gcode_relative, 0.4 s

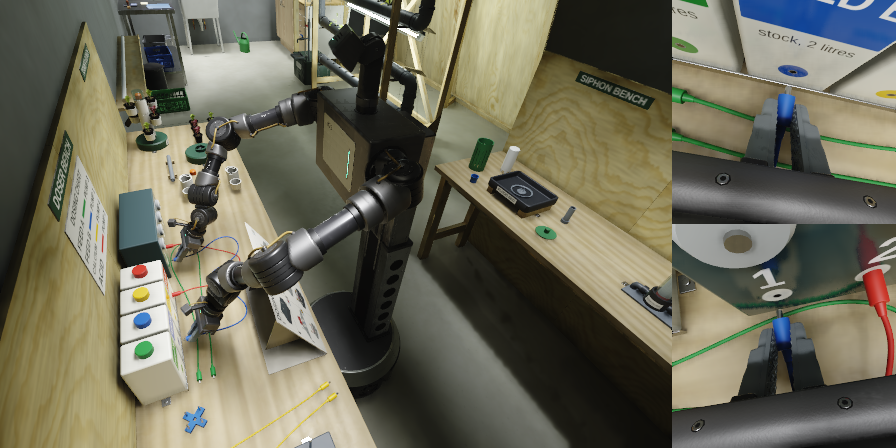R 671 -209 58, 59 0 -81, 0 -100 0, 13. L 670 151 59, 59 1 -81, 1 -100 0, 13. Base. Camera 560 852 1071, -35 -67 -66, -91 41 6

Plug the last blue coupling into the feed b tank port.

T1 G91 G1 X15.4 Y0.4 Z0.7 A-0.5 B-0.1 C0.0 S4.7
T2 G91 G1 X16.5 Y0.5 Z0.8 A-0.6 B0.4 C-0.5 S0.0
